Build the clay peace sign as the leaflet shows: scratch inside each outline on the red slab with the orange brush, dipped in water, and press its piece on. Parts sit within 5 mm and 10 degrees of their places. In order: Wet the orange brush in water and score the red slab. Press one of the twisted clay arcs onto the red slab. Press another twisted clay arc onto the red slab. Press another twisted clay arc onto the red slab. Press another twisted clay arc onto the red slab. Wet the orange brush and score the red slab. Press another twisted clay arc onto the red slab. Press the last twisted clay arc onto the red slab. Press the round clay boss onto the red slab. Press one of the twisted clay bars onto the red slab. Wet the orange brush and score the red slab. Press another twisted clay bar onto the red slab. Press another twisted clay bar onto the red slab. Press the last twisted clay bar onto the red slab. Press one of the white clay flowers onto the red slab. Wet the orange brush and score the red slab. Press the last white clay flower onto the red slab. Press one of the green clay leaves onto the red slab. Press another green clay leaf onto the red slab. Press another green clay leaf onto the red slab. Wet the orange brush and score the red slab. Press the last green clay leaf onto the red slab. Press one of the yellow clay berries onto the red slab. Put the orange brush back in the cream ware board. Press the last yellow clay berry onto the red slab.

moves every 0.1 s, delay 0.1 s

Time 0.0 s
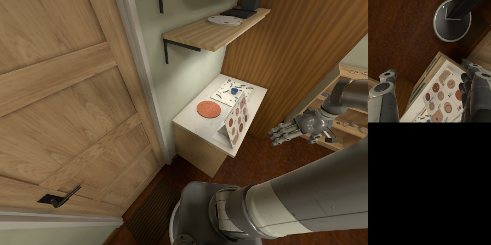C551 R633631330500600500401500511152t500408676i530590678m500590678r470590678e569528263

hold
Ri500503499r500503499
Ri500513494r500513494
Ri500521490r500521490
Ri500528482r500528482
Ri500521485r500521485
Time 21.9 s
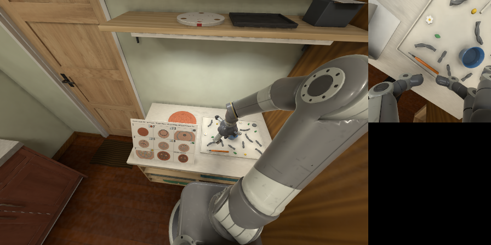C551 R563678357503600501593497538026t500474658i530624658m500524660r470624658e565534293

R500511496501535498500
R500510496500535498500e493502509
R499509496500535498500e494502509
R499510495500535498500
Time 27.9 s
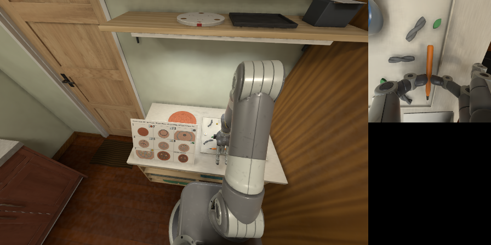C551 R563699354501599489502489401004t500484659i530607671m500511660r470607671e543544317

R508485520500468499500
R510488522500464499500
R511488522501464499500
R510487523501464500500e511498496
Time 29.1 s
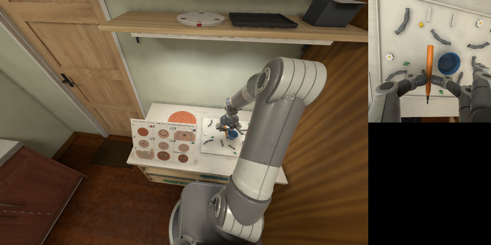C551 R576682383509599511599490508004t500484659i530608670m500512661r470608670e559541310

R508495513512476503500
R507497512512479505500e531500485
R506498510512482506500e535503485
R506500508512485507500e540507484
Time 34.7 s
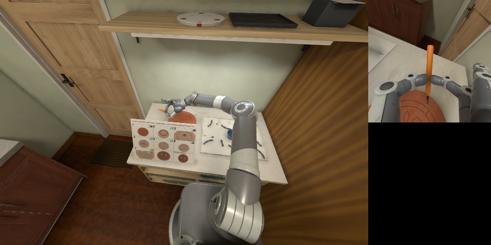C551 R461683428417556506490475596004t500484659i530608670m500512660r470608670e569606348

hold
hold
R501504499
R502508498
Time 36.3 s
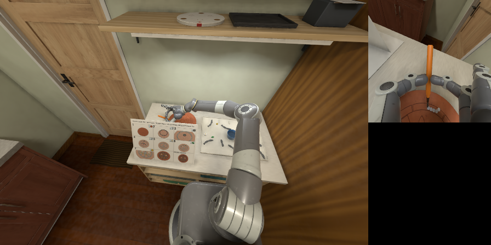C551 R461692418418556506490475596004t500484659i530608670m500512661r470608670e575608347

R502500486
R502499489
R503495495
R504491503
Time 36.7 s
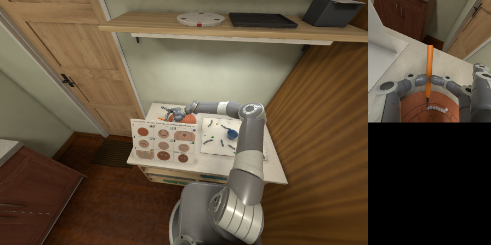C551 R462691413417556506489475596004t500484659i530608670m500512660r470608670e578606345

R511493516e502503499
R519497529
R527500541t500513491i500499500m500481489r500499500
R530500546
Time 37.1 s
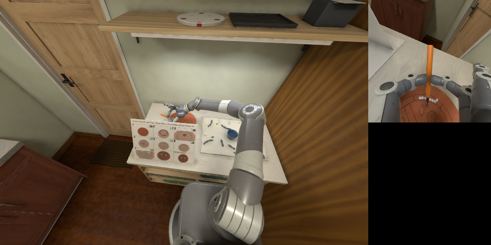C551 R470689425417556505489475596004t500484659i530608670m500512661r470608670e577609346

R527500541i500498501r500498501
R522501533i500495503r500495503
R514506520i500494504r500494504
R505509509
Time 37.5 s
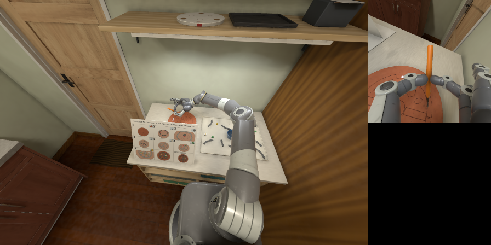C551 R480690439417556505489476596004t500484659i530604673m500511661r470604673e570616349

R497507502
R491502499i500500499r500500499
R487500497
R485500496
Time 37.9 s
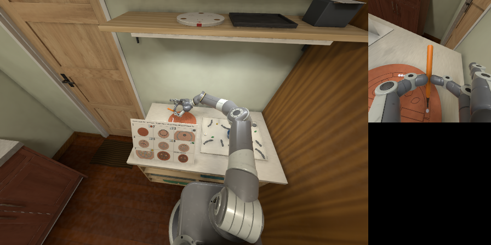C551 R477692439417556505489475596004t500484659i530601674m500512661r470601674e568617350

R486500494i500496502m500481488r500496502
R486500493i500494503r500494503
R487500493
R488500492
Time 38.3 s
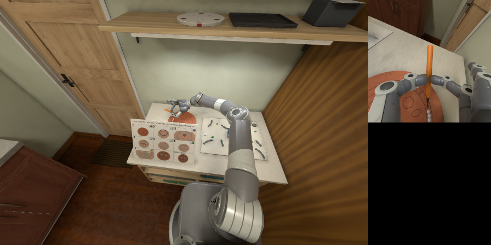C551 R470692436417556505489475596004t500484659i530597676m500512661r470597676e567616350

R490500492
R492499492
R497495495
R505491498
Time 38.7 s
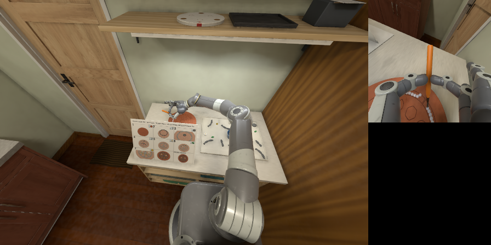C551 R467691433417556505489475596004t500484659i530596676m500512661r470596676e568614350

R520492499
R535496498
R549499496
R555500495
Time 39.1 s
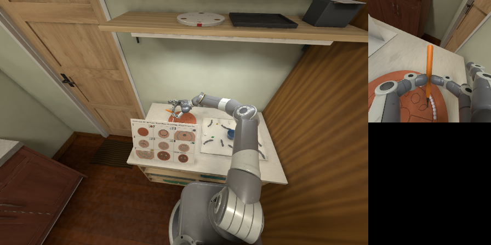C551 R481689432418556506490475596004t500484659i530596676m500512661r470596676e577611346

R551500496e528500487
R540501497e522504489
R524506498e511504494
R510510500e502506499
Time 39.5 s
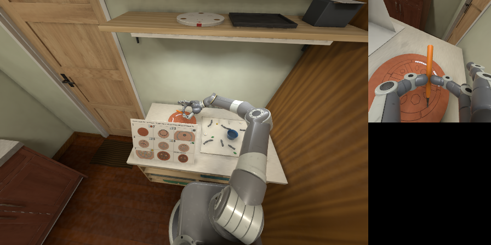C551 R499690431417556506490475596004t500484659i530596676m500512661r470596676e587612342

R499508503
R494503507
R491500510
R489500510
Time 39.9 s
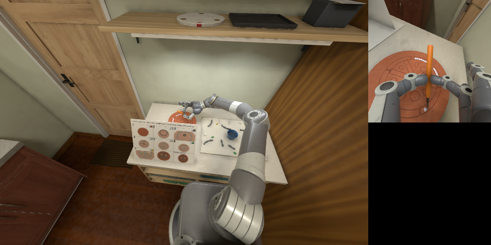C551 R497692434417556505489475596004t500484659i530596676m500512661r470596676e583615344

R488500509
R488500509
R487500508
R487500507
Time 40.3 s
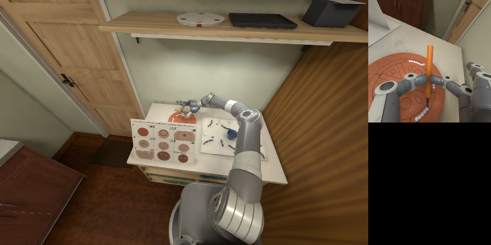C551 R492692438417556505489475596004t500484659i530596676m500512661r470596676e577617347

R487500505
R489499503
R494495501
R501492498
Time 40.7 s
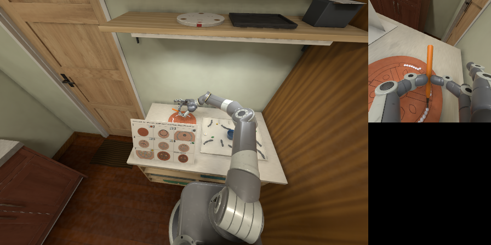C551 R487692439417556505489475596004t500484659i530596676m500512661r470596676e574617348

R509492492
R516495485
R524498477
R528499472
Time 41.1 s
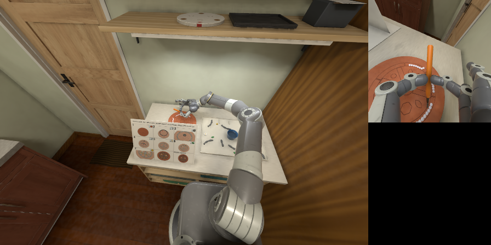C551 R494690433418556506490475596004t500484659i530596676m500512661r470596676e583612344

R525500475500500500500
R519503481
R510507489
R504509495
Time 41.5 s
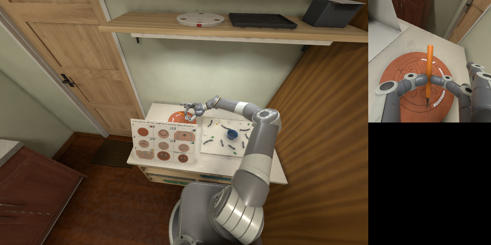C551 R502691424418556506490475596004t500484659i530596676m500512661r470596676e593609338

R501506499
hold
R500500500
hold
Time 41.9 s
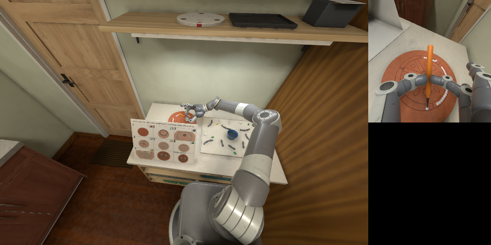C551 R503692424418556506490475596004t500484659i530596676m500512661r470596676e593610338

R500500499
R501500495
R502500491
R502500488
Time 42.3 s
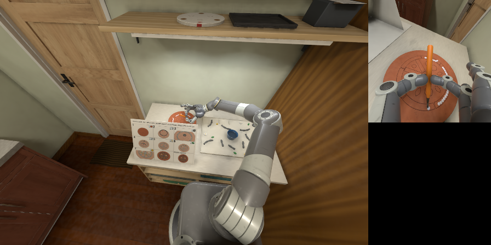C551 R503692422418556506490475596004t500484659i530596676m500512661r470596676e594609337

R501500485
R500500485
R499500485
R498500485e510499492
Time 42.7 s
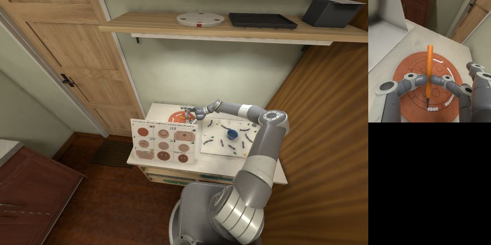C551 R503693415418556506490475596004t500484659i530596676m500512661r470596676e598606333

R497500485e509500493
R497500487e506498495
R496499490e504497496
R497494494e502494497
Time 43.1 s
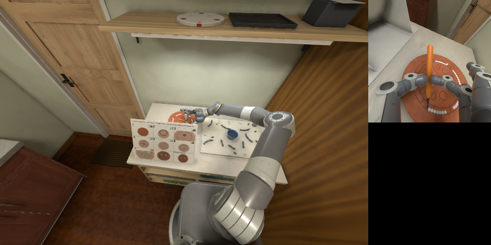C551 R501692410418556506490475596004t500484659i530596676m500512661r470596676e602605331

R500488498
R504479500
R507473500
R508478499
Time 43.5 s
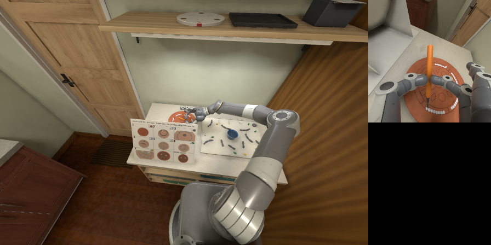C551 R503684409418556506490475596004t500484659i530596676m500512661r470596676e602599328

R508487498
R505495500
hold
hold
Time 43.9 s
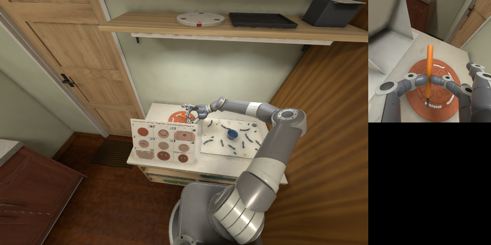C551 R505680409418556506490475596004t500484659i530596676m500512661r470596676e603597327

hold
hold
R506499500501500498500
R514499502502501495500
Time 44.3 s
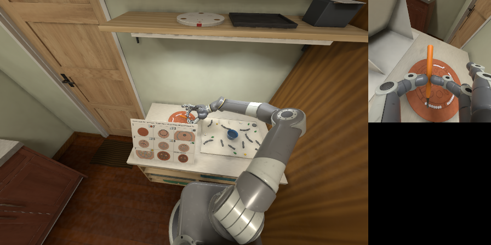C551 R506680409418557506489475596004t500484659i530596676m500512661r470596676e603596327

R527498503504502489500
R538498505506502484500
R548498505507502480500
R554499507507503477500
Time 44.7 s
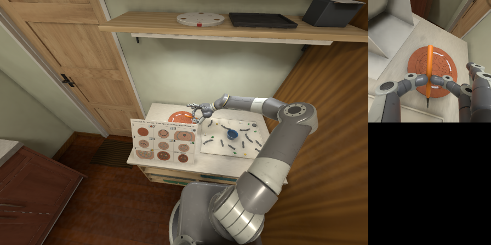C551 R522680411433573514486469594004t500484659i530596676m500512661r470596676e601582322

R557499508506504476500
R556501507505505477500
R556505507502507478500
R556509507500509479500
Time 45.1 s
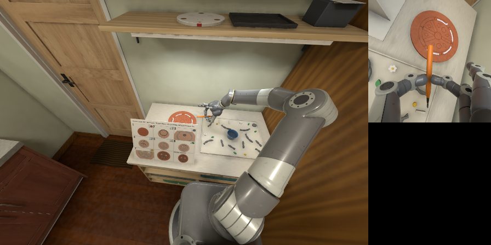C551 R548682414462589523483468593004t500484659i530596676m500512661r470596676e592565318

R555514509498511482500
R554518509495512485500e481499513
R554521509493514487500e485508518
R552524508492516489500
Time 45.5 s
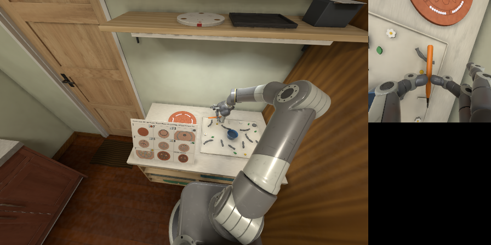C551 R573689418487597522494478597004t500484659i530596676m500512661r470596676e585564323

R547524507492515491500
R541524507493513493500
R527526505495509495500
R513527502498505497500
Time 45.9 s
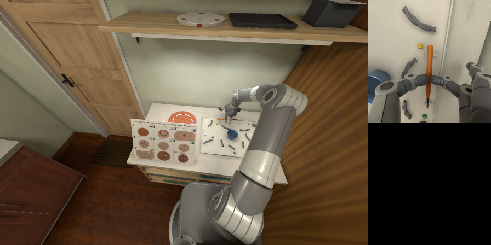C551 R591700420500599512511488599004t500484659i530596676m500512661r470596676e582574331

R504522501
R500515500t500510494i500499500m500485491r500499500
R499508500500500499500t500503498m500495497
Rt500499500i500501500m500501500r500501500
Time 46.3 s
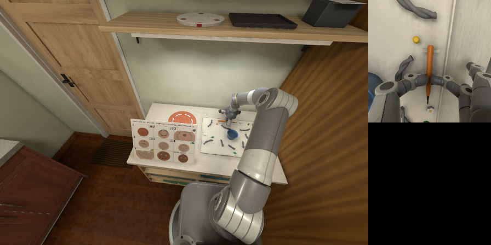C551 R592706421501599512513488598004t500484658i530595676m500512661r470595676e582578334

R499504499t500497500i500501500m500502500r500501500
Rt500496501m500503500
Rt500495501m500505501
Rt500495500i500514492m500508500r500514492
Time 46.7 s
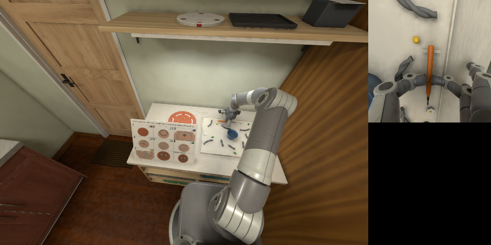C551 R592707420502599512513488598010t500481659i530596676m500515661r470596676e582578334

Ri500520488m500507499r500520488
Ri500521487m500503499r500521487
Ri500516489r500516489
Ri500510492r500510492
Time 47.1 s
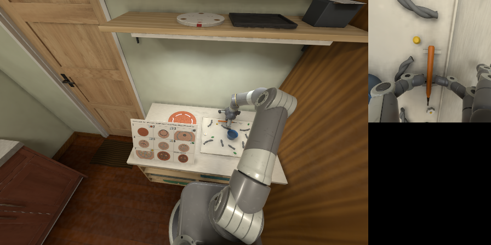C551 R592707420502599512513488598019t500478658i530618663m500520660r470618663e582578334

Ri500506495m500499500r500506495
Ri500504496r500504497
Rt500501500r500504496
Rr500502498
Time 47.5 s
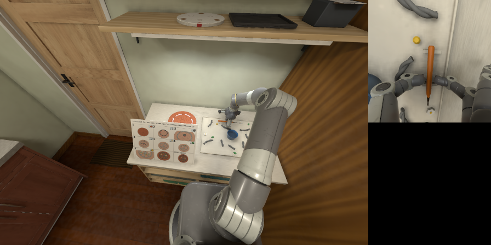C551 R592707420502599512513488598019t500478658i530622659m500520660r470623659e582578334

Ri500504496r500502498
Ri500503497r500504497
R500499500
R500495500r500502498
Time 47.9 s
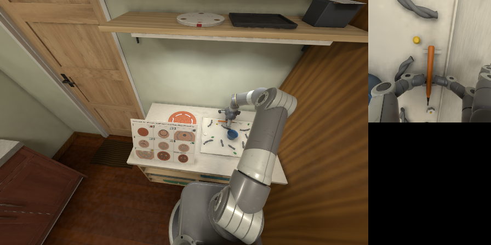C551 R592707420502599512513488598018t500478658i530621661m500520660r470624657e581578334

R500489499t500499500m500501500
R499482496500503500500i500503497
R497478491499507500500
R494482482499513500500
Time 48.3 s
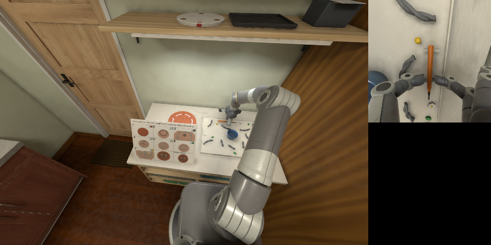C551 R591700418502599512518488598019t500478658i530620662m500520660r470625657e580572331

R492490475498519501500i500503497
R490497473498520501500
R491501475498519501500i500503497
R494502481498514500500i500503497
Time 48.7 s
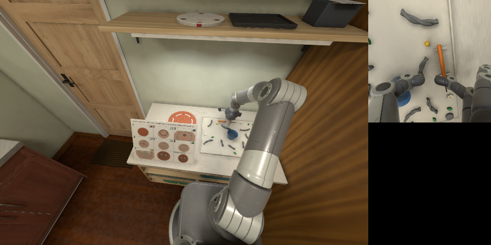C551 R587698407504600509546490588020t500478658i530618663m500521660r470625657e574563328

R497502489499508500500i500503497
R499501495
Ri500505496
hold
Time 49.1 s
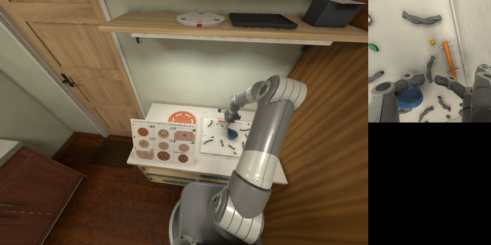C551 R587698404505600508552491585020t500478658i530616664m500521660r470625657e573562327

hold
Ri500505496
R500500500500501500500i500504496
hold
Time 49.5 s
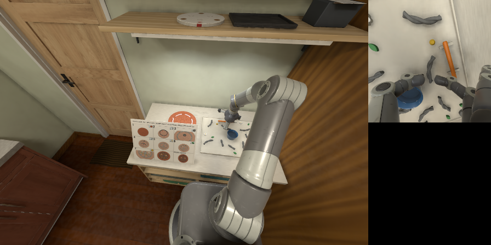C551 R587698404505600508552491585020t500478658i530621660m500521660r470625657e573562327

Ri500504496
Ri500503497
hold
R500501500
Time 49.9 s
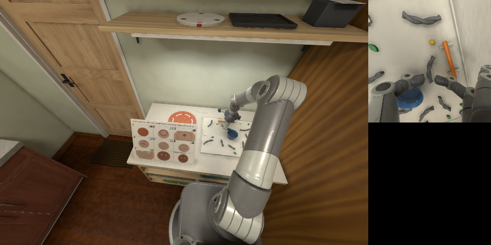C551 R587698404505600508553491585020t500478658i530620661m500521660r470625657e573562327

R498506502i500503497
R497511504500501500500
R497518504i500503497
R498521504500501500500i500503497e504515509
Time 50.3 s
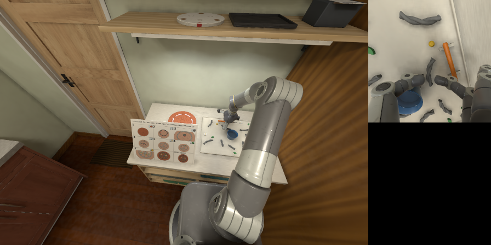C551 R586703405505600507553491584020t500478658i530619662m500521660r470625657e573565330

R499517502i500503497
R500509501i500503497
R499503499i500503497
Ri500504496
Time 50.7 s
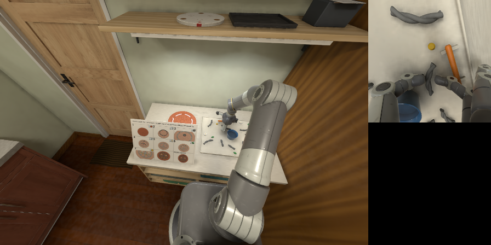C551 R585708406505600507554491584020t500478658i530616664m500521660r470625657e574568332

R501500500
Rt500504500i500509492m500496500
Rt500505500m500495500
Rm500495500
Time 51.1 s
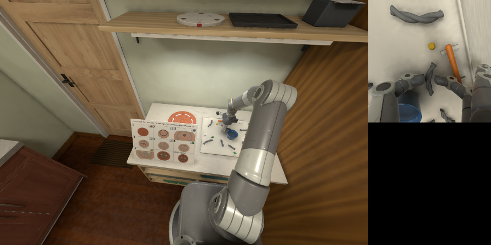C551 R585708406505600507554491584015t500480658i530618663m500518660r470625657e574568332

Rt500504500m500495500
Rt500503500m500495500
Rt500503500m500495500
Rt500499499m500499499
